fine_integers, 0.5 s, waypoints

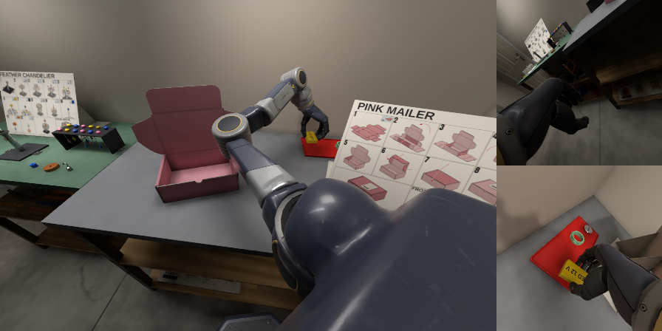R 281 -703 887, 0 0 -100, -76 -65 0, 36, tips 15 23 124, 21 74 125, 4 74 125, -12 73 122, -27 70 109. L 413 318 744, 21 -15 -97, -79 56 -26, 34, tips 15 -23 124, 21 -71 125, 4 -72 125, -13 -71 122, -28 -73 109. Base. Head -50 40. Camera 87 -66 1233, 49 -59 -64, -77 -64 0
28121,-70263,88710,-28540,13121,-53,3610,1526,2260,12387,2128,7377,12508,380,7363,12512,-1239,7285,12192,-2721,7023,10885,41312,31802,74402,-13785,26659,-3524,3352,1450,-2284,12426,2107,-7109,12541,380,-7164,12505,-1291,-7128,12169,-2800,-7345,10899,0,0,0,-8711,6984

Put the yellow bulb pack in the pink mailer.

32101,-58435,92488,-31094,4512,83,2130,1529,2861,12272,2120,6981,12441,383,7178,12467,-1196,7222,12165,-2729,7061,10885,41346,31837,74311,-13788,26666,-3530,3379,1476,-2334,12428,2104,-7114,12539,383,-7170,12501,-1288,-7133,12166,-2798,-7362,10899,6,7,-2,-8708,6985
